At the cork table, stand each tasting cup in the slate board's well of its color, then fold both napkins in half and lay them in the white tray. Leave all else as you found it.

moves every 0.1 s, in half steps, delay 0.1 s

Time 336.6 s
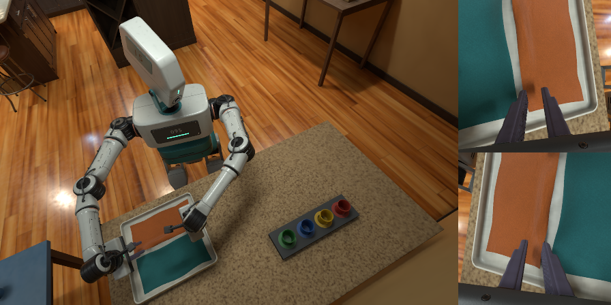C554 R388737305503591542541537416024e353681344 L434737327465591524459463583024e497670375

R467426533500500502540e443440519 L545444558500500500535
R464426540500500500528e441436523 L547444566
R466432538e451440526 L549446566e566458549
R473448529e465456522 L547448564502502500500
R483464519e483468515 L543452560
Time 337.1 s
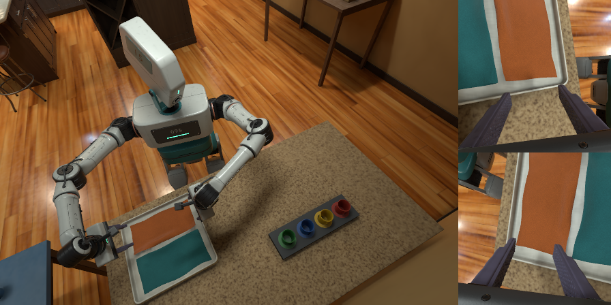C554 R380718312503591541541537416064e340666349 L446722342465591523459463584080e515659386

R490482508 L534464547
L523474531
L511486516
R500502500
hold
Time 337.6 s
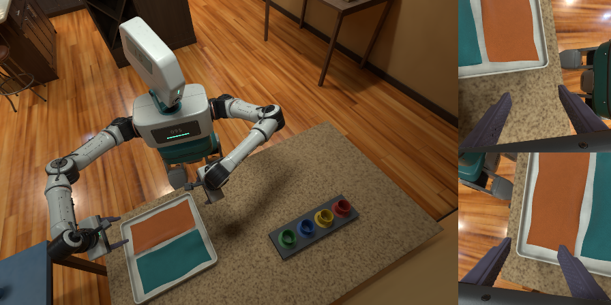C554 R377713315503591542541537416080e338662351 L454713352465591523460463584080e525654395

hold
hold
hold
hold
hold
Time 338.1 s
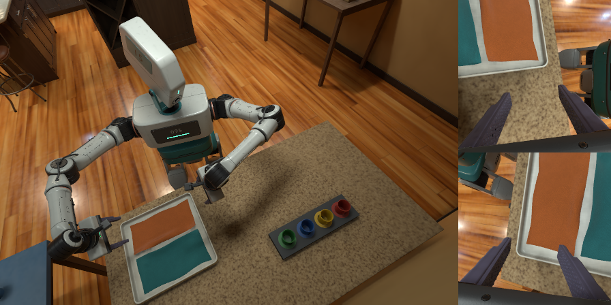C554 R377714315503591542541537417080e338662351 L454713353465591524460463584080e524654395

hold
hold
hold
hold
hold
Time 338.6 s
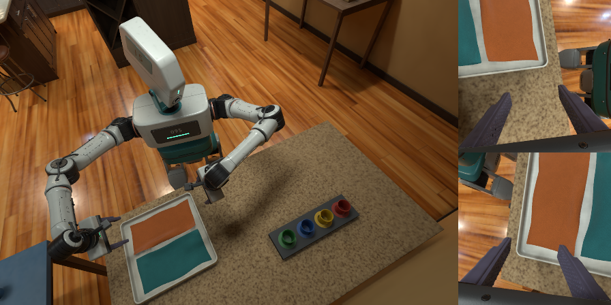C554 R377714315503591542541537417080e338662351 L454713353465591524460463584080e524654395

done
